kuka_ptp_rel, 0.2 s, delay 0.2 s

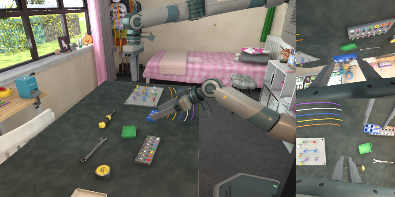R joints 79 2 -90 52 82 -83 55, 731 20 231, 0 0 -100, 7 100 0, 14. L joints -6 4 -17 117 -13 -56 16, 583 143 127, 83 -5 -56, 6 100 0, 79. Torso joints 840. Camera 385 883 552, 28 -86 -42, -95 -30 -1

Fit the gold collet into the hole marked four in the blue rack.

L: PTP_REL {A1 3.69, A2 -4.62, A3 1.93, A4 -7.08, A5 -7.50, A6 1.19, A7 5.11}
L: GRIP(65.0)
